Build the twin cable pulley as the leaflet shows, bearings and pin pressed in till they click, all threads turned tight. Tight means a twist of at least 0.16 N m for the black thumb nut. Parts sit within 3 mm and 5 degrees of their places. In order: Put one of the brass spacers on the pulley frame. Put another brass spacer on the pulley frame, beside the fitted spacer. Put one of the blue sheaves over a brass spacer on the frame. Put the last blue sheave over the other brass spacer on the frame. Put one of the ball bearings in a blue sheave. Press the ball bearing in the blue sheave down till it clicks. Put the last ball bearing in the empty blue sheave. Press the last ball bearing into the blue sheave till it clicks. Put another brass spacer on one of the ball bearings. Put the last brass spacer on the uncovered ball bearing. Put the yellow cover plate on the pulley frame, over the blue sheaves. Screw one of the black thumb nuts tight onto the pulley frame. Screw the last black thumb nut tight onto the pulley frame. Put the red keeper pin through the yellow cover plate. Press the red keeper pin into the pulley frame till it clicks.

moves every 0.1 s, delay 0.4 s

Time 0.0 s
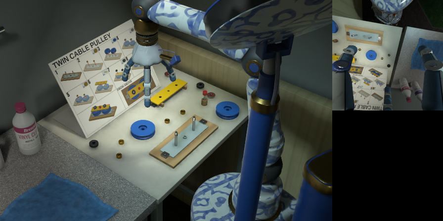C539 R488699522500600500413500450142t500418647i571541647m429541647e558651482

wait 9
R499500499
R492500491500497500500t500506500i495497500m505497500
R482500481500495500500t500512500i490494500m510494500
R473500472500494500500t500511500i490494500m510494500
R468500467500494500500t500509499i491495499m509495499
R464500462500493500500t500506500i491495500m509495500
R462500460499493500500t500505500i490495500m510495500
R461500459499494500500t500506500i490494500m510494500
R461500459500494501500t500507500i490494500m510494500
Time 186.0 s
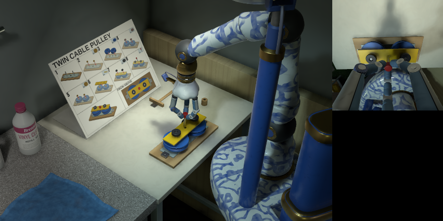C539 R517753554500600500594500534011t500488645i513507646m488507646e581650523

Rt501518489i475485482m524487483
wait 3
R501495500
R501490500
R500491500
hold
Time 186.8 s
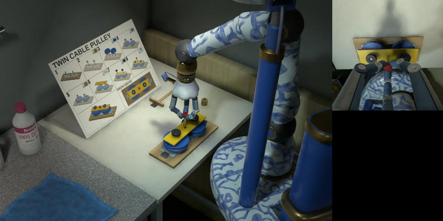C539 R517753554500600500594500534011t500488645i513507646m488507646e580650523

hold
hold
hold
R501502500
R501504500
R501505500
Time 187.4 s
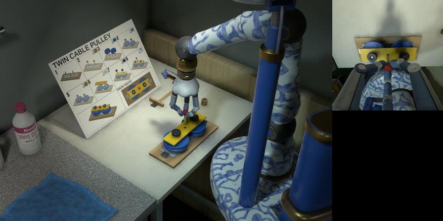C539 R517750554500600500594500534011t500488645i513507646m488507646e582650522

R500504500
R500503500
R500503500
R500503500
R500502500
R500503500
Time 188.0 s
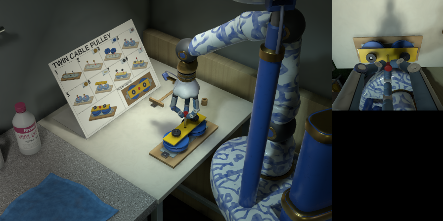C539 R518752554500600500594500534011t500488645i513507646m488507646e581650522

R500505500
R500505500
R500505500
R500505500
R500505500
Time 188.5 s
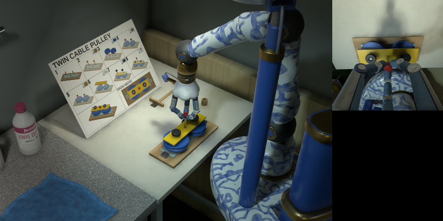C539 R518753554500600500594500534011t500488645i513507646m488507646e580650523

R501505500
R500505500
R500505500
R500505500
R500505500
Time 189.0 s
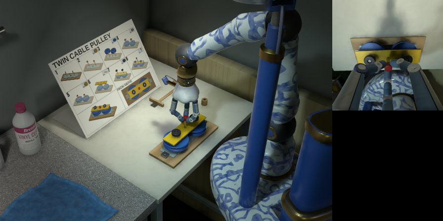C539 R518756554500600500594500534011t500488645i513507646m488507646e579650524

R500505500
R500505500
R501504500
R500504500
R500505500
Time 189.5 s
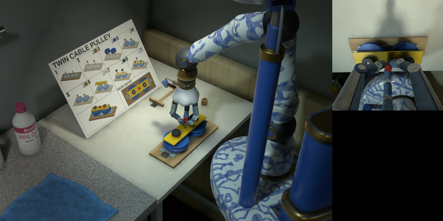C539 R518759554500600500594500534011t500488645i513507646m488507646e578651525

R500505500
R500505500
R500504500
R500504500
R500503500
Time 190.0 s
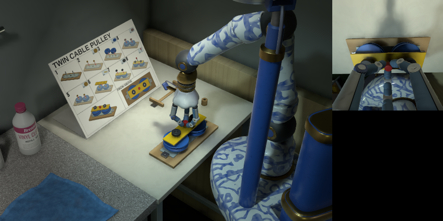C539 R518762554500600500594500534011t500488645i513507646m488507646e576651526

R500503500
hold
R500500500
hold
hold
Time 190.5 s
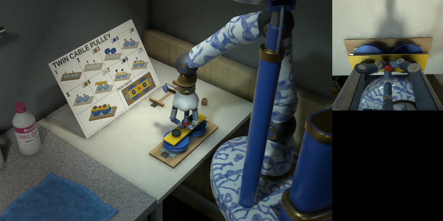C539 R518764554500600500594500534011t500488645i513507646m488507646e575651527

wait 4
R500501501t501525484i467481472m532482474
R500503501t501527482i465480469m533481471
R500504500t501527482
R501506500t501527482
R501508500
R501509500t500527481i466480470m533480470
R501511500
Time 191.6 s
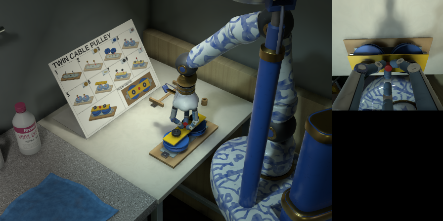C539 R518764554500600500594500534010t500488645i513507645m489507645e575651527

R501513500
R500500501
hold
hold
hold
hold
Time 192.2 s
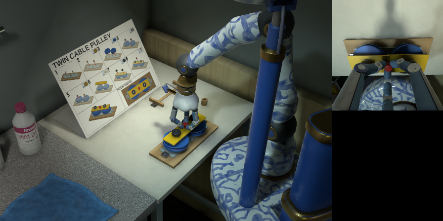C539 R518765554499600500594501534010t500488645i513507645m489507645e575651527

hold
R501501500
R501503500
R501505500
R501507500
R501509500
R501511500
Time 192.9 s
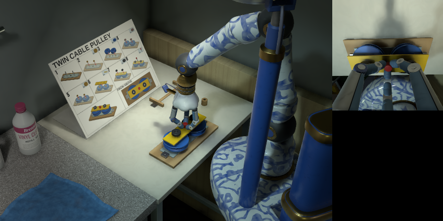C539 R518765554500600500594500534010t500488645i513507645m489506645e575651527

R501513500
R501515500
R499500501500500500500
R500500500
hold
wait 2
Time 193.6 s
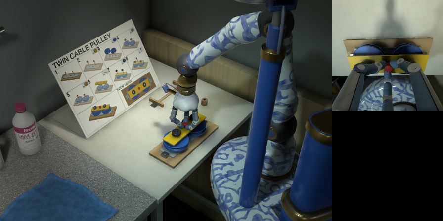C539 R518765554499600500594501534010t500488644i513507645m489506644e575651527

hold
R500501500500500499500
R501503500
R501505500
R501506500
R501508500
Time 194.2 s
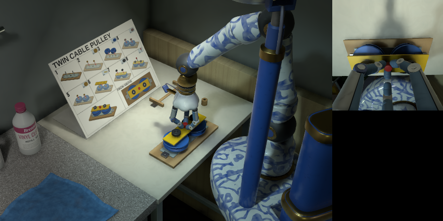C539 R518765554499600500594500534010t500488645i513507645m489506645e575651527

R501510500
R501513500
R501515500
R501516500
R499500501500500500500
R500500500
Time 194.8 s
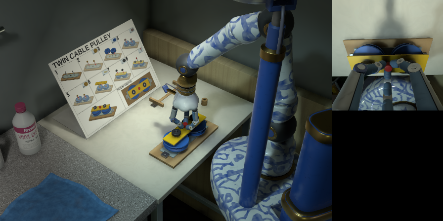C539 R517765554499600501594500534010t500488644i513507645m489506644e575651527

R500501500
hold
hold
hold
R500500500
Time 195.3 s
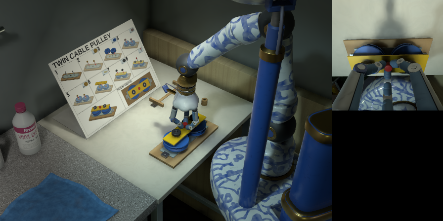C539 R518765554499600501594501534010t500488645i513507645m489506644e575651527

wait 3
Rt500526483i467481473m532482474
Rt500513493i482490490m517490490
Rt500499500i499500500m501500500
Ri501500500m499500500
Rt500499500i501501500m499501500
Rt500499499i501501499m499501499
Rt500498499i502501499m498501499
Rt500494500i505503500m495503500
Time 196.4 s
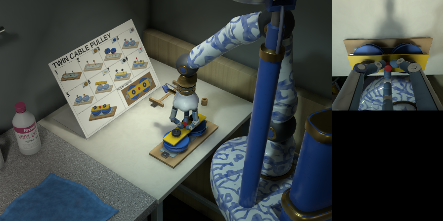C539 R518765554499600501594500534011t500487645i513507645m489507645e575651527

Rt500492501i506504501m493504501
Rt500492502i505504502m495503502
Rt500494502i504503502m496503502
Rt500497502i502501502
Rt500507498i492495497m508496497
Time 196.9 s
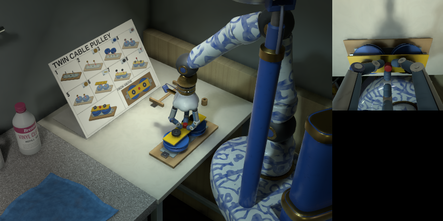C539 R517765554499600501594501534021t500482645i517509645m484509645e575651527

Rt500516493i481489490m519489490
Rt500520490i477487486m523487486
Rt500493503i507504504m492504504
Rt500490504i510506505m490506505
R500495500499500499500t500489504i511506505m488507505
R501490500i508505503m491506503
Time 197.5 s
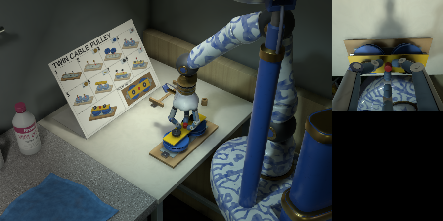C539 R517764554499600501594501534022t500480645i516510645m484509645e575651527

R501489500t500499500i502501500m497502500
R500491500t500502499i498499499m502499499
R499494500
Rt500502500
hold
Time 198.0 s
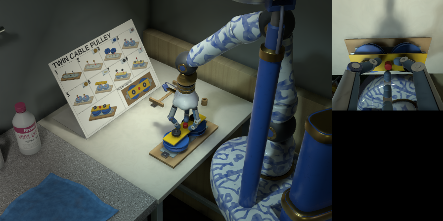C539 R518763554500600500594500534033t500475647i521512648m479512647e576651526

hold
Rt500501500i498499500m501499500
Rt500505500i495497500m505497500
Rt500505500
Rt500505500i495497500m505497500
Rt500505500i495497500m505497500
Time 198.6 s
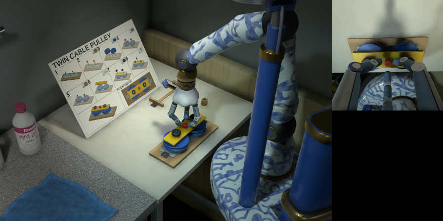C539 R518760554500600500594500534031t500477647i521512647m479512647e577651525

Rt500505500i495497500m505497500
Rt500505500i495497500m505497500
Rt500505500i495497500m505497500
Rt500506497i492495495m508495495
Rt500501500i498499500m502499500
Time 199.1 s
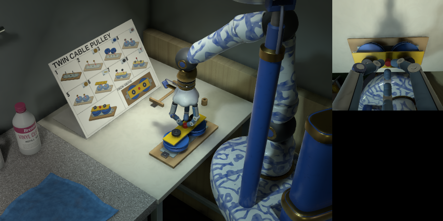C539 R518760554500600500594500534018t500483647i515508647m485508647e577651525

Rt500501500
Rt500500501i501501501
hold
hold
R500501500
R500503500
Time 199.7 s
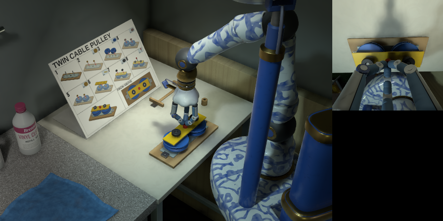C539 R518760554500600500594500534003t500491646i508505647m491505647e577651525

R501504500
R501505500
R500507500i500501501m501500500
R500508500
R500509499m502500499
R500511499i502502503
R500513499
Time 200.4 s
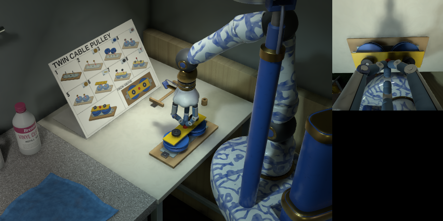C539 R518760554500600500594500534003t500491646i508504646m491504647e577651526

R499500500i502503504m503500499
R499500499i503503504m504501499
Ri503503503
hold
R500502500500500500500m504499499
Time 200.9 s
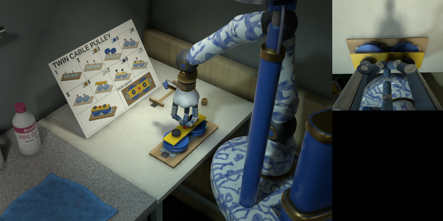C539 R518761555500600501594500534003t500491646i507503644m490504647e577651526

hold
R501500499t500495500i507505502m499501499
R500494499t500490500i513509501m492504499
R500485500t500485500i516510500m486507500
R500476500t500483500i514508499m482509501
R500470500t500482500i514507499m482509501
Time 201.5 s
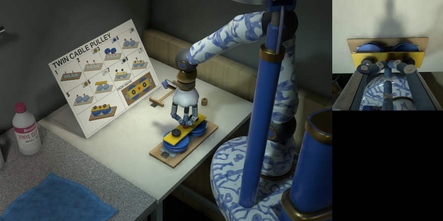C539 R518760554500600500594500534003t500490647i508505647m492506647e577651526

R500466500t500482500i514507499m483510500
R500465500t500487500i511506499m487507500
R500469500
R500475500
R499483501
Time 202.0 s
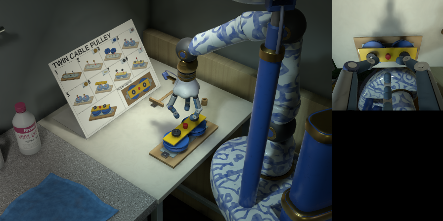C539 R518751554500600500594500534043t500470647i526516647m475514647e582650522

R500490501
R500495500
hold
hold
hold
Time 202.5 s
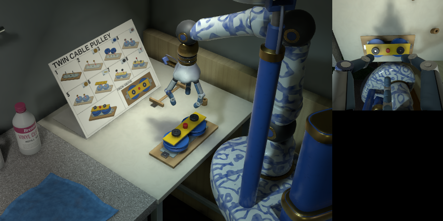C539 R518736554500600500594500534069t500457647i537522646m463521647e587650518

R500510500t500505500i496498500m504498500
R500521500t500510500i492495500m509495500
R500528501t500512500i490494500m511494500
R501531501t500512500i490494500m511494500
R501531500t500512500i490494500m511494500
R500529500t500505500i492495500m505497500
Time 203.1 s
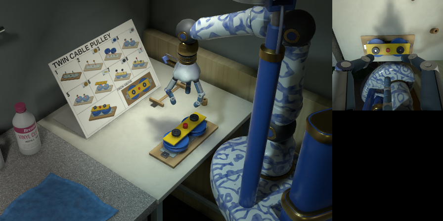C539 R518736554500600500594500534068t500458647i537521646m463521647e586650518

R500525500t500504500i496497500m505497500
R500521500t500503499i497498499m504498499
R500518500t500514495i486492493m516491493
R500514500t500504499i495497498m505497498
R501511500t500497501i502501501m497502501
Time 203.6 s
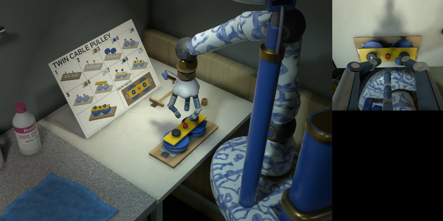C539 R518752554500600500594500534034t500476647i522513647m478513647e581650523

R501509500i506504504
R500507500
R500505500i502501501
hold
hold
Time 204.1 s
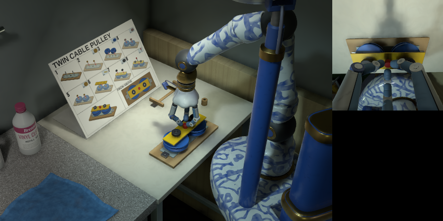C539 R518762554500600500594500534018t500482645i515508644m486508644e576651526

R500500500
hold
Rt500502500i498499500m501499500
Rt500508500i496498500m506496500
Rt500504500m508495500
Rt500505500i496498500m504498500
Rt500504500i496498500m504498500
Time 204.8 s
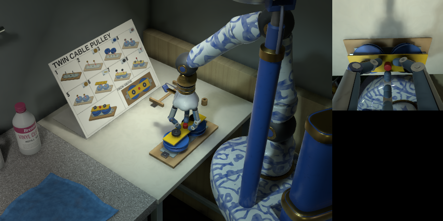C539 R518764554500600500594500534029t500477646i519511646m481511646e575651527

Ri496498500m499500500
Rt500502499i496498498m504497498
Rt500507496i490494494m512493494
Rt500513493i484490490m519489489
Rt500513493i484490490m519490489
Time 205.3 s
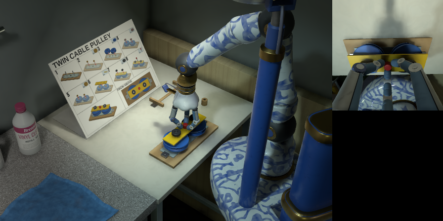C539 R518764554500600500594500534016t500484646i515509647m486508647e575651527

Ri484491490m518490489
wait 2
R500498500
hold
Rt500513493i483490489m519490488
Rt500515491i481489487m521488486
Rt500517490i478488485m523487483
Rt500518489i477487483m524486482
Ri477487484
hold
Rt500513493i482490489m519490488
R500497500t500505498i494496497m507496497
Rt500499500i501500500m499500500
R500497500t500499500i501501500m499500500
R500496500t500498499i501501499m499501499
R500492500t500498499i501501499m499501499
R500486500t500494500i505503500m495503500
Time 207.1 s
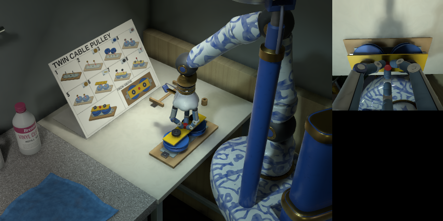C539 R518764554500600500594500534012t500486646i513507646m488507646e575651527

R500478500t500488501i510506501m489506500
R500472500t500484501i514508501m485509500
R500467500t500482501i516509501m484510501
R500465500t500484500i514508500m486509500
R500468501t500490500
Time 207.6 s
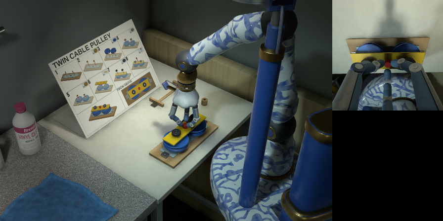C539 R518761554500600500594500534017t500483645i515509645m486508646e577651525

R500473501i505503500m495503500
R500480500
R500487500
R500494500
hold
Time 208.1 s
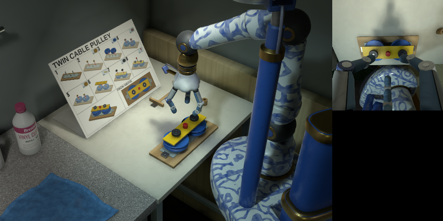C539 R518745554500600501594500534063t500460646i534519647m466520646e585650520

hold
hold
hold
hold
hold
